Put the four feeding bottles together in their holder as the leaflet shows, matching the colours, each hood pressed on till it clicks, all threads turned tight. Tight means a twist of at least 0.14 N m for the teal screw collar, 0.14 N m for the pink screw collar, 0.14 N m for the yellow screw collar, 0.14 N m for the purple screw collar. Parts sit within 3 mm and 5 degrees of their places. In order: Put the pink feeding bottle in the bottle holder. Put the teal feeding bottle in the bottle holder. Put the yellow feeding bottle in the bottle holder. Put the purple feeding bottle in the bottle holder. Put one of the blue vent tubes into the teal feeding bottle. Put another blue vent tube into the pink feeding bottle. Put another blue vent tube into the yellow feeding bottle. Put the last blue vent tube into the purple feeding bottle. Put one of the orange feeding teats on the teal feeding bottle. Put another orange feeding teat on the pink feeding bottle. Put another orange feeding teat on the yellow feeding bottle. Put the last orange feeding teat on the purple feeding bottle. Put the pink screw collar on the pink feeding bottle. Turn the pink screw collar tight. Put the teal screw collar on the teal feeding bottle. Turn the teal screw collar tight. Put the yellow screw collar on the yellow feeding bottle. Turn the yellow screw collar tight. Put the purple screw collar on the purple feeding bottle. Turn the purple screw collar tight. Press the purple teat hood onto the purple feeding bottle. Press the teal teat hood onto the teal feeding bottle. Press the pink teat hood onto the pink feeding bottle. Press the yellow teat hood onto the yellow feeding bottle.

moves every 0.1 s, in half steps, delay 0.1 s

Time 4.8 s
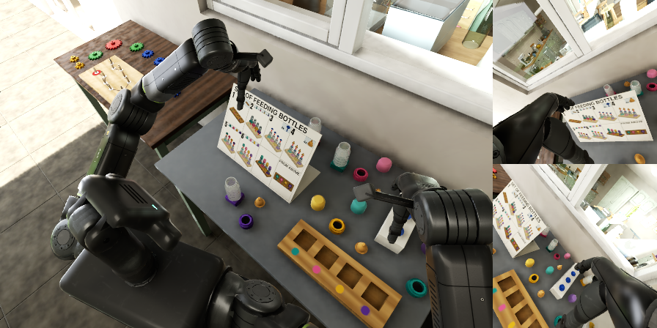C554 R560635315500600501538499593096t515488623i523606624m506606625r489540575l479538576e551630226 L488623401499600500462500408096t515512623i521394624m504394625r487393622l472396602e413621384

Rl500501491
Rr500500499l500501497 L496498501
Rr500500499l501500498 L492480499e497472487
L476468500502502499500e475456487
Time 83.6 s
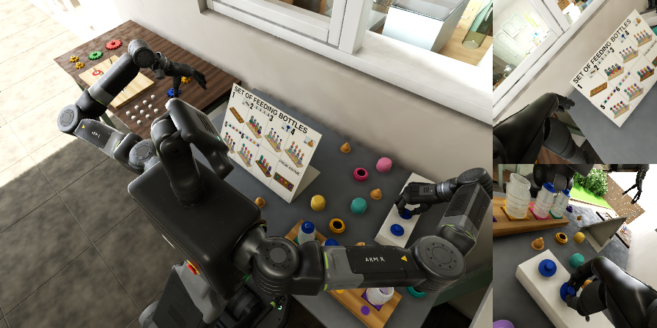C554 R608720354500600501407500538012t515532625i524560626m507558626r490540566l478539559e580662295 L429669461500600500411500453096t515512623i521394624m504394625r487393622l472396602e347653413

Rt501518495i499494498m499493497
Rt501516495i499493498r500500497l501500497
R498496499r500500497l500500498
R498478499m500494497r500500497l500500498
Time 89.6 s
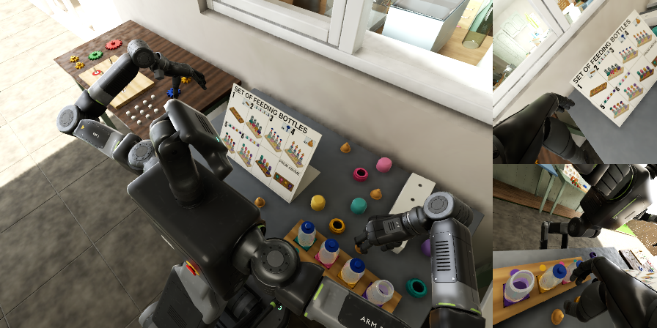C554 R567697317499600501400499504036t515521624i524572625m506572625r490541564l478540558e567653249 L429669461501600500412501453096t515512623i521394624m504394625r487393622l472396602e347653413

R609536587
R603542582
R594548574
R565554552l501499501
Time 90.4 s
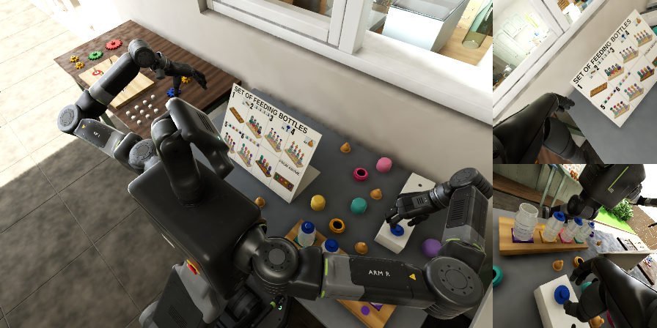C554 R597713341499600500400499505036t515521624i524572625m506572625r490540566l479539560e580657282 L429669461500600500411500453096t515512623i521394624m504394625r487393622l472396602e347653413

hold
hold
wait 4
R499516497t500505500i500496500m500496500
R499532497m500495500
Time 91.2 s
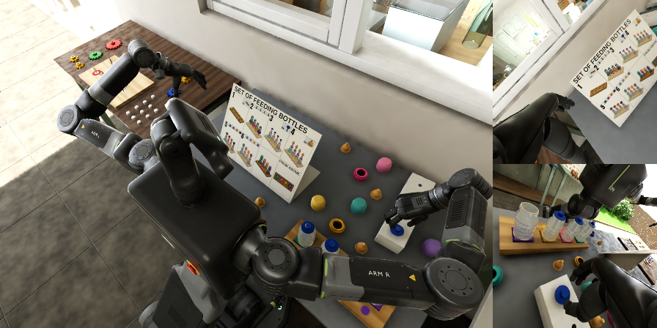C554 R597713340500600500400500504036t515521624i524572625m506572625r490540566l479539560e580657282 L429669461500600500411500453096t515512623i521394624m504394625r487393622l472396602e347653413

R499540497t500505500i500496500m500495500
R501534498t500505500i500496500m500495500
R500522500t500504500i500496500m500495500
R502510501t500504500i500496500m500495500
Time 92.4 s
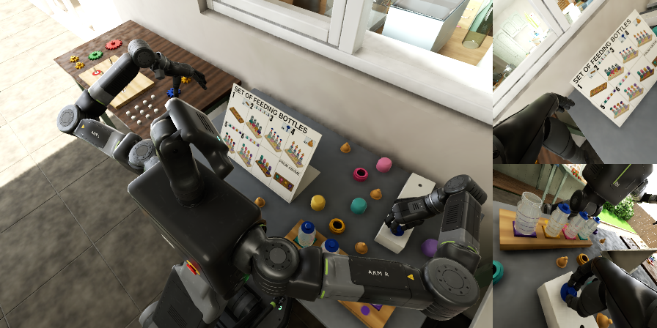C554 R597720340500600500400500504012t515532624i524560626m506559625r490540566l479539560e580659282 L429669461500600500411500453096t515512623i521394624m504394625r487393622l472396602e347653413

Ri499493498m500494498r500500497l501500497
R500490500m500493498r500500497l501501497
R500470500t501512496r500500497
R498438499m499493497r500500497l500500498
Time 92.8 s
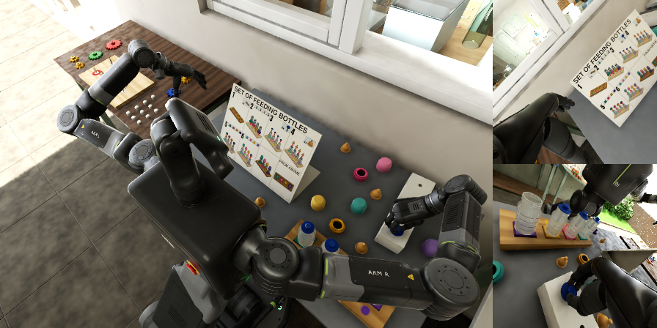C554 R597720340500600500400500504010t515534624i524560626m506559625r490540562l479539556e580659282 L429669461500600500411500453096t515512623i521394624m504394625r487393622l472396602e347653413

R496404495t501513496r500500497l500500498
R477394480500502500500l500500498e495458463
R444410456500504500500t501514496i499493497r499501498l500501498e487464429
R416434433500506500500e473478396
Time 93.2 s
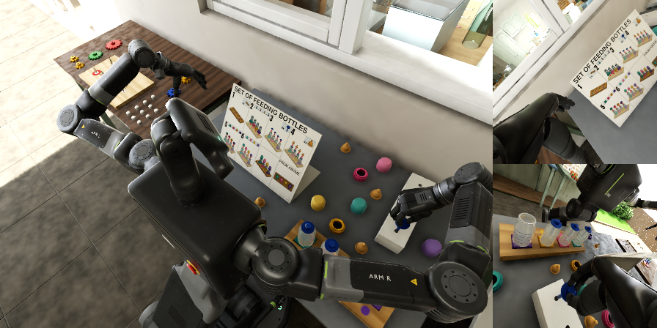C554 R596703339500600500400500505010t515534624i524559626m506558625r491540558l479540553e579654278 L429669461500600500411500453096t515512623i521394624m504394625r487393622l472396602e347653413

R400448420500508500500e465490389
R401452414499508502500i498493498r500501499l500501499
R410452407499510502500
R432444399499512502500
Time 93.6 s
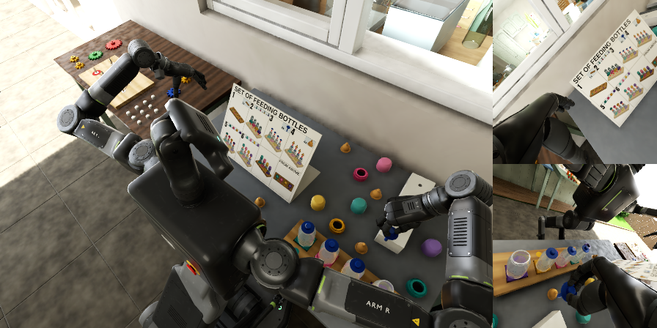C554 R578691325501600500400501509009t515534624i524559625m506558625r490541557l479541552e572651258 L429669461500600500411500453096t515512623i521394624m504394625r487393622l472396602e347653413

R462438390499512502500r500502499
R492458390500510504500
R516500397500508504500
R523552424498508504500
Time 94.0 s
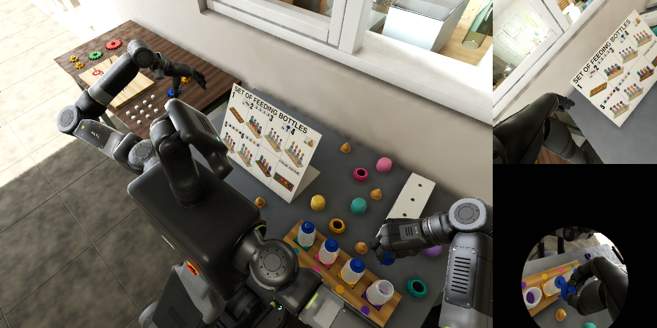C554 R568679304501600501401501517010t515534624i524560625m506558625r490543556l478541551e560653239 L429669461501600500411501453096t515512623i521394624m504394625r487393622l472396602e347653413

R518594459497506501500
R507604488497504501500e482508483
R502586501 Le503498504
R501554503e497504494
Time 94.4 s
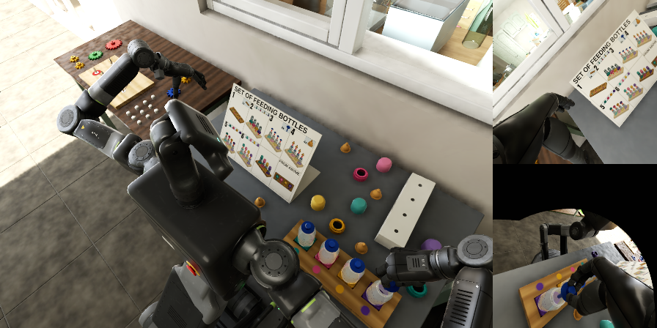C554 R571694293500600500402500521010t515534624i524560625m506558625r490543556l478541551e552654232 L429669461500600500411500453096t515512623i521394624m504394625r487393622l472396602e347654413

R502524501
hold
hold
hold
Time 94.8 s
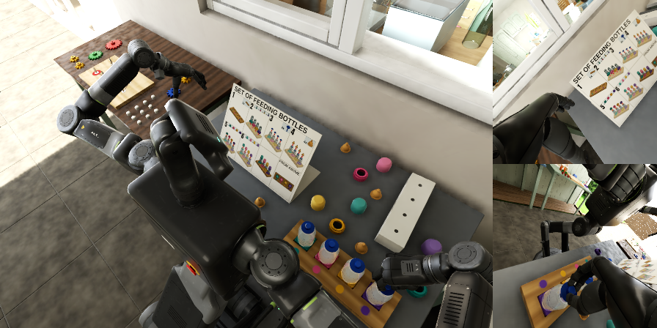C554 R571700293500600500402500521010t515534624i524560625m506558625r490543556l478541551e552655231 L429669461500600500411501453096t515512623i521394624m504394625r487393622l472396602e347653413

R501502503
hold
R501502503t500513496i499492497
R502502505
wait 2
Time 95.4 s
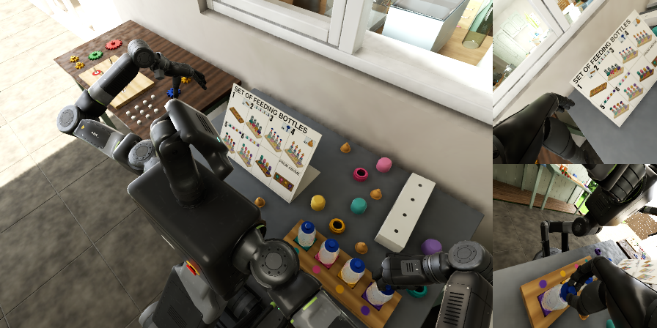C554 R570700294500600500402500521009t515534624i524559625m506558625r490543556l478541551e552655231 L429669461500600500411501453096t515512623i521394624m504394625r487393622l472396602e347653413

hold
R502504501
R502506501
R503510499
R504514500
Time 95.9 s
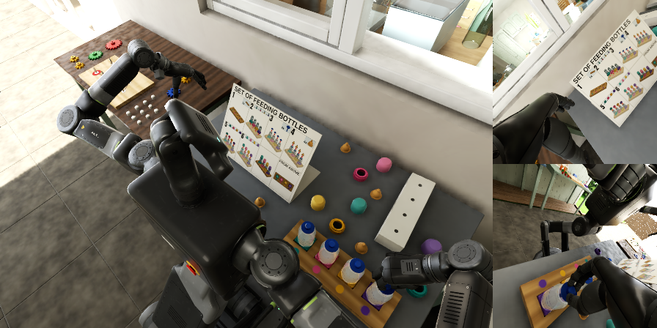C554 R571701294500600500402500521009t515534624i524559625m506558625r490543556l478541551e552654232 L429669461500600500411501453096t515512623i521394624m504394625r487393622l472396602e347653413

R504514502
R501514503
R501512503
hold
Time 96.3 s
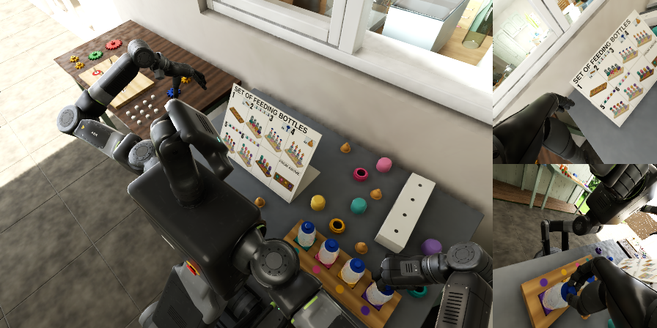C554 R571703294500600500402500521009t515534624i524559625m506558625r490543556l478541551e552654232 L429669461500600500411500453096t515512623i521394624m504394625r487393622l472396602e347653413

hold
R502504501t500510497i499495498m500495498
Rt500503499i500498499m500498499
Rt500499500i500501500m500501500
Rt500499500i500501500
Rt500499500i500502500m500502500
Rt500498500i500502500m500503500
Rt500494500i500506500m500508500r500499501l500499501
Rt500487500i500511500m500513500r500499502l501498503
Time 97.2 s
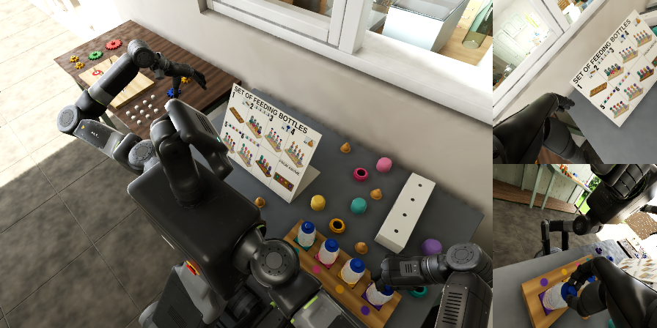C554 R571703294500600500402500521014t515531624i524561625m506560625r490543556l478541551e552654232 L429669461500600500411500453096t515512623i521394624m504394625r487393622l472396602e347653413

Rt500484500i500515500m500516500r500498506l500498505
Rt500489500i499512500r500499504
R502504501m501506500r500497504
Rr500498503l501500502
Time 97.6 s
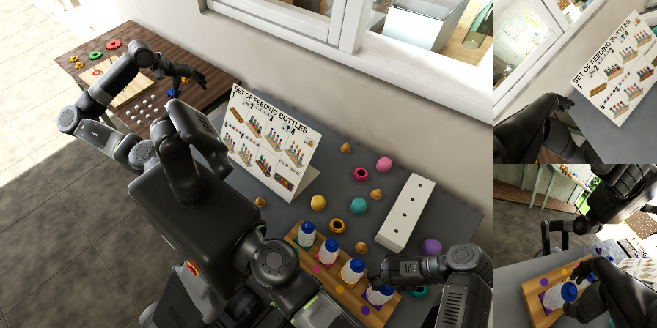C554 R571703294500600500402500521045t515516624i524576625m506577625r490541561l478539555e552654232 L429669461500600500411500453096t515512623i521394624m504394625r487393622l472396602e347653413

Rr500499503
Rl501500502
Rl500500502
R499490502r500501501
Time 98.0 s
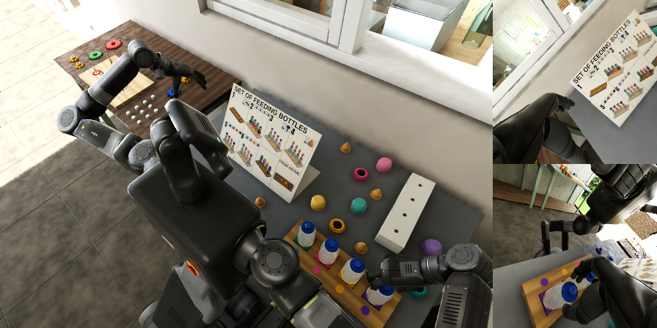C554 R571703294500600500402500521048t515515624i523578625m507578625r490539564l479539558e552654232 L429669461500600500411501453096t515512623i521394624m504394625r487393622l472396602e347653413

R499468502r500501501
R482456520r500501501l500500501
R452458551500498500500
R425470580r500500501
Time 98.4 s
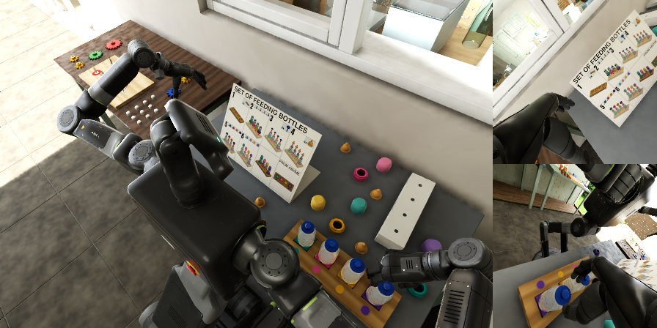C554 R569697296500600500402500521048t515515624i523578625m507578625r490540565l478539559e552654232 L429669460500600500411501453096t515512623i521394624m504394625r487393622l472396602e347653413

R409486596500496500500
R401498601
R399504602502496501500
R399504602502496501500
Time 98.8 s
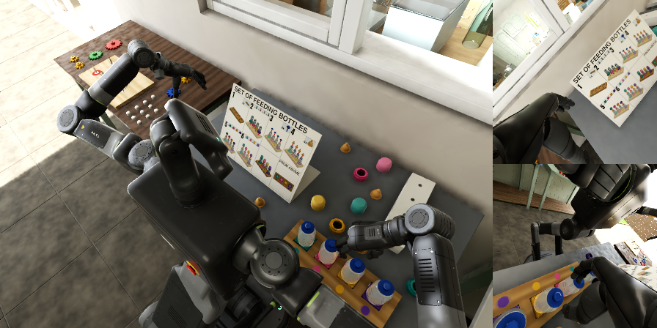C554 R551694315501600499402501519048t515515624i523578625m507578625r490540566l478539560e559653239 L429669461500600500411500453096t515512623i521394624m504394625r487393622l472396602e347653413

R399502602502494501500e568484605
R398502604501494503500e566478621
R399502605502494501500e559476637
R399504605502494501500e549476652
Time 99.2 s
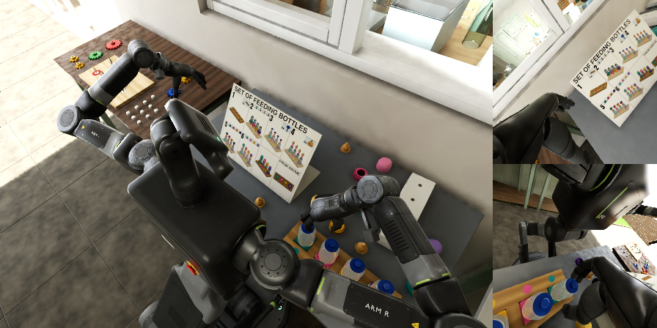C554 R531694335501600499401501514048t515515624i523578625m507578625r490540566l478539560e573651258 L429669461500600500411500453096t515512623i521394624m504394625r487393622l472396602e347653413

R400504603502494501500
R400504603501494503500
R399504602501494503500e500480671
R398510604504494502500e480480669 Le502500501
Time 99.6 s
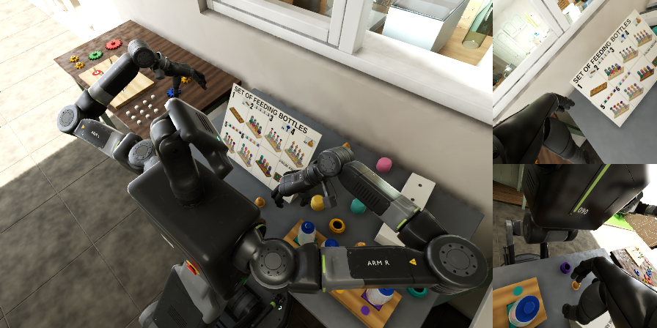C554 R511694355501600499400501510048t515515624i523578625m507578625r490540566l478539560e581647290 L429669461500600500411500453096t515512623i521394624m504394625r487393622l472396602e347653413

R401524601e466488657
R412552591502496501500e456506642
R427588574502496501500
R451614553
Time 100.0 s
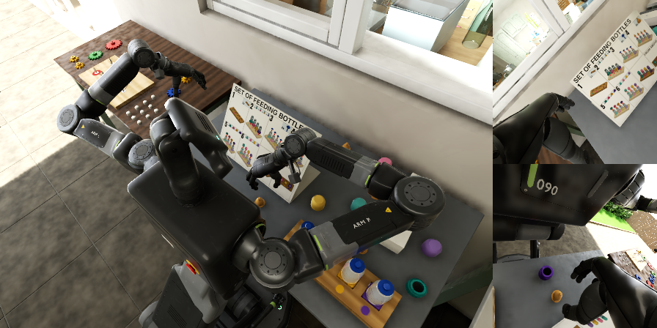C554 R493700374501600499400501506048t515515624i523578625m507578625r490540566l478539560e576645322 L429669461500600500411500453096t515512623i521394624m504394625r487393622l472396602e347653413

R472628530504498502500e475564550
R491616513
R498592504
R502556501
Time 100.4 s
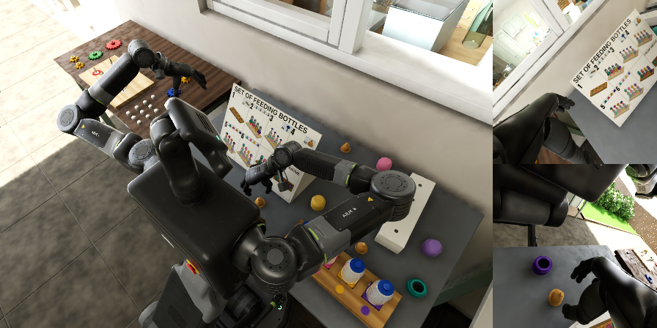C554 R487722380500600499400500505048t515515624i523578625m507578625r490540566l478539560e570657334 L429669461500600500411500453096t515512623i521394624m504394625r487393622l472396602e347653413

R501528498
hold
R503504499500498500500
R503502499
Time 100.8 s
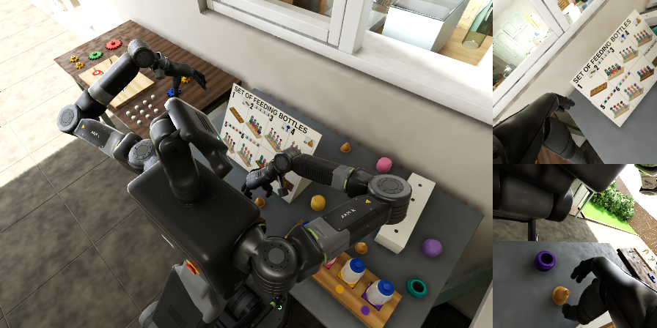C554 R487727380500600500400500505048t515515624i523578625m507578625r490540566l478539560e570662334 L429669461501600500411500454096t515512623i521394624m504394625r487393622l472396602e347653413

hold
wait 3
R501500498
hold
hold
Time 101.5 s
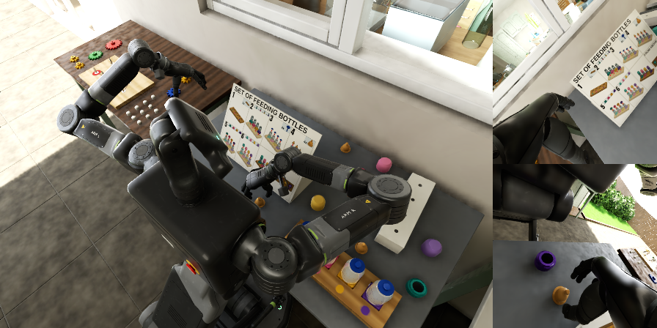C554 R487727380500600500400500504048t515515624i523578625m507578625r490540566l478539560e570662334 L429669461500600500411500453096t515512623i521394624m504394625r487393622l472396602e347653413

hold
R503524499t500503500i500498500m500497500
R501544498t501503500i500499500m500499500
R501554498t501508499i500497500m500497499r500500498l501500499e494520506
R501546498t500501500i500500501m499500500r499500500l501500500
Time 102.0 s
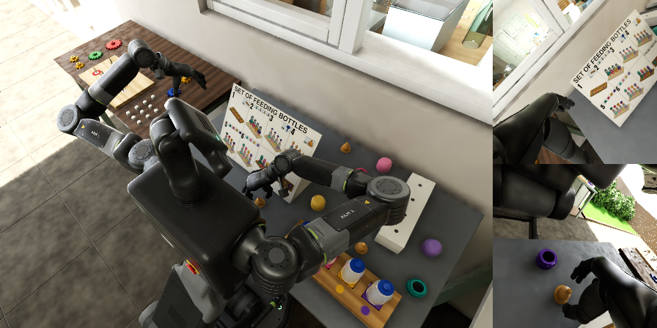C554 R488731380500600500400500504045t515517624i523577625m507577625r490540566l478539560e569664334 L429669461500600500411500453096t515512623i521394624m504394625r487393622l472396602e347653413

R503532499t500505499i500498500m500497499r500500499l500500499
Rt500499500m500499500r500500501l500500501
Rt500503500i500498500l500499500
Rt500507499i500496500m500497500r500501498l500500498
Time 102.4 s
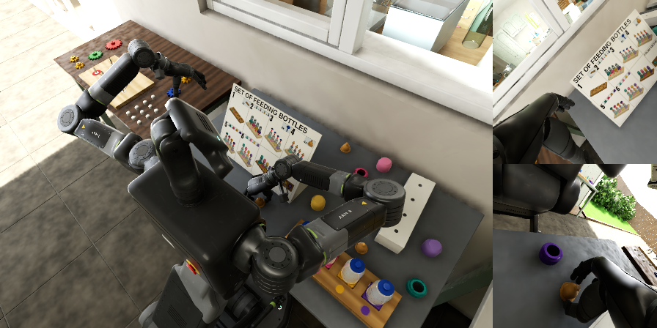C554 R488737380500600500400500504039t515521624i523575625m506574624r490540565l479539559e569667335 L429669461500600500411500453096t515512623i521394624m504394625r487393622l472396602e347653413

Rt500498500i500499500m500500501r500501500l501500500
Rt500502501i500496500m500496501r500500501l500500501
Rt500502501i500495500m500496501
Rt500503500m500495500
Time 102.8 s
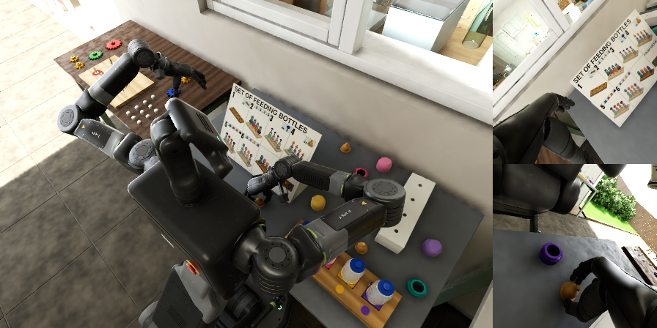C554 R488737380500600500400500504036t515522624i523573625m506573625r490541566l479539559e569667335 L429669461500600500411500453096t515512623i521394624m504394625r487393622l472396602e347653413

Rt500501500i500498500m500498500
Rt500505499i500498500m500497499r500500499l501501499
Rt500501500m500497500
Rt500502500
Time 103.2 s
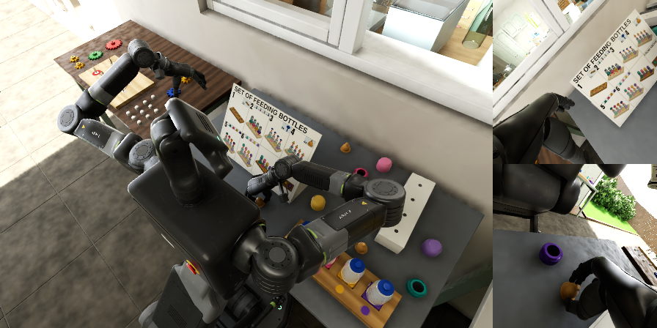C554 R488737380500600500400500504027t515526624i523568625m506569625r490540566l479539560e569667335 L429669461500600500411500453096t515512623i521394624m504394625r487393622l472396602e347653413

Rt500505499i500497499m500497499r500500498l500500499
Rt500507498i500497499r500500497l500500497
R501498498i500496500m500497499
R502480496t501505499r500500497
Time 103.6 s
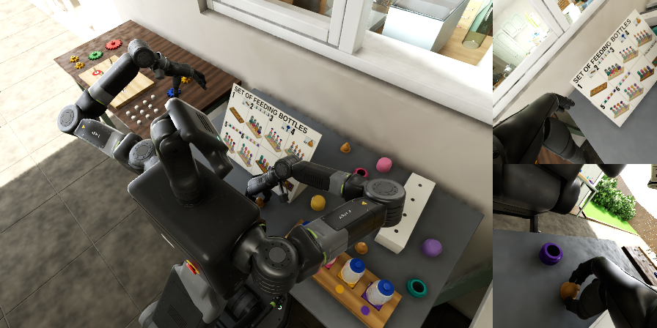C554 R488737380500600500400500504024t515528624i524567625m506566625r490540564l479540558e569667335 L429669461500600500411500453096t515512623i521394624m504394625r487393622l472396602e347653413

R507456492500498500500t501505499i499496499m500497499r500500497l500500498
R527432471500494500500l500500498
R549418447500490500500t501504499i500498499r500501498l500501498e539442437
R570414427500484500500m500499500e544442412
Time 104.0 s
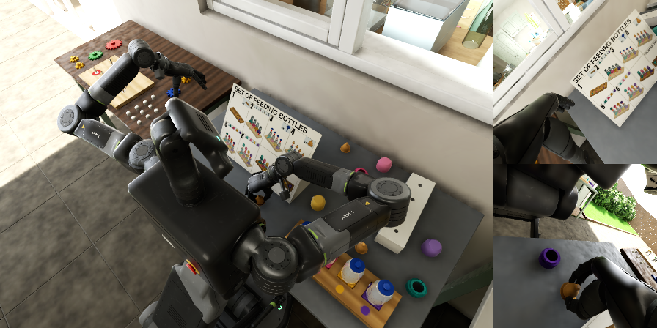C554 R489729378500600500400500502023t515528624i523566625m506565625r490540561l479540555e571663332 L429669461501600500411500453096t515512623i521394624m504394625r487393622l472396602e347653413

R578416415500480500500m500498500e541446397
R580418412500476500500t500505499i499497499r499501499l500500499e536454388
R581418410498472499500e528458387
R582420413498474499500e515462390
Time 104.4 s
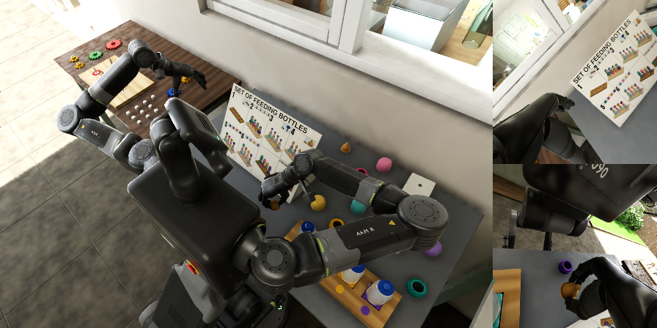C554 R503712362500600501401500490023t516528624i524566625m506565625r490541559l479541554e579653312 L429669461500600500411500454096t515512623i521394624m504394625r487393622l472396602e347653413

R581422414498476499500e508464386
R580432416497480501500e500472388
R574450420497484501500
R549494447
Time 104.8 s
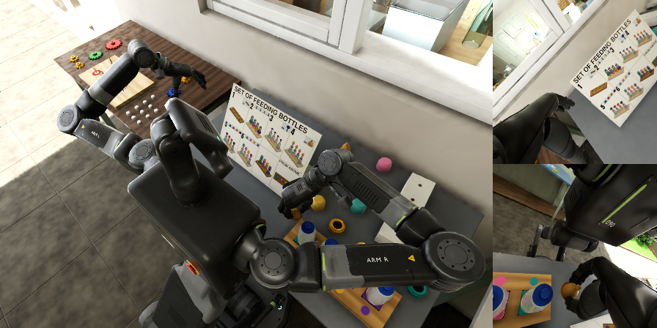C554 R519696345500600501403501474022t515528624i523566625m506565625r490542559l478540553e581647289 L429669461501600500411501453096t515512623i521394624m504394625r487393622l472396602e347653413

R525530475498496499500
R507534495t501504500i500498500
hold
Rl501500501
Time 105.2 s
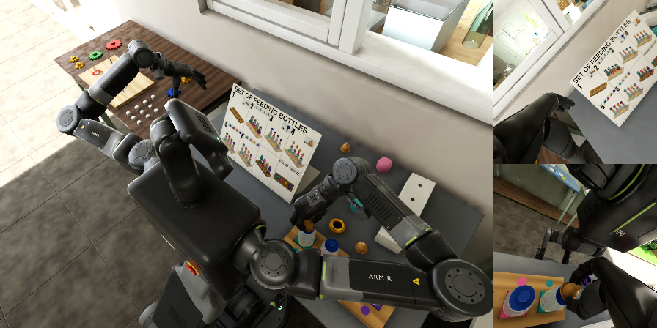C554 R525697338500600501405500470022t515528624i523566625m506565625r490542559l478540553e580649280 L429669461500600500411500453096t515512623i521394624m504394625r487393622l472396602e347653413

Rt500503499r500500501
Rt500502500i500499500m500499500r500500502l500500502
R504506502t500501500r500499502
R505510503m500500499r500499502l500499502
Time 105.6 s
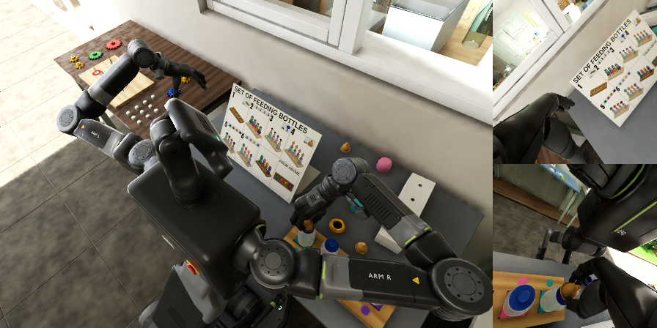C554 R525698338500600501405501470023t515528624i524566625m506565625r490542560l478540555e580649280 L429669461501600500411500453096t515512623i521394624m504394625r487393622l472396602e347653413

R505514503t500501500r500499502l501499502
R504514502r500500502l501499502
R504514502m500500501r500500502
R502514501t500501500l500500501
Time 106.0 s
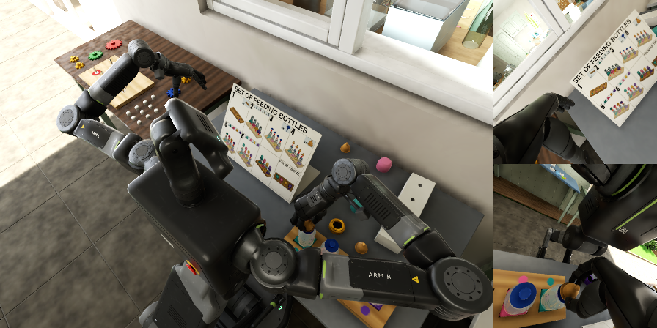C554 R525700338500600501405501470024t515527625i524566625m506566625r490541563l479539557e580650280 L429669461500600500411500453096t515512623i521394624m504394625r487393622l472396602e347653413

R503514499r500500501l500500501
R503516499r500500501
R503514499t500501499
Rm500500499
